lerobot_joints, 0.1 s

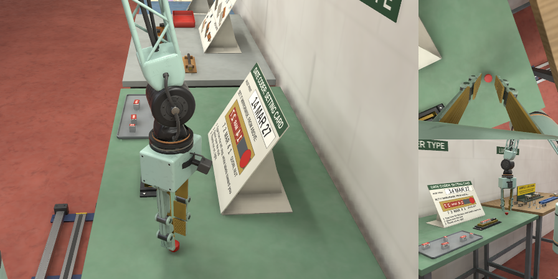R joints 81 30 138 -2 12 -137, 104 -507 56, -1 -1 -100, -85 53 0, 44. Torso joints 158. Camera -664 -506 758, 86 -8 -51, -8 -100 2
{"j1.pos": 81.5, "j2.pos": 30.2, "j3.pos": 137.5, "j4.pos": -1.9, "j5.pos": 11.8, "j6.pos": -137.5, "grip.pos": 25, "t1.pos": 157.8}

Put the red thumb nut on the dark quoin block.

{"j1.pos": 81.4, "j2.pos": 31.5, "j3.pos": 137.9, "j4.pos": -2.2, "j5.pos": 10.2, "j6.pos": -136.6, "grip.pos": 25, "t1.pos": 157.8}
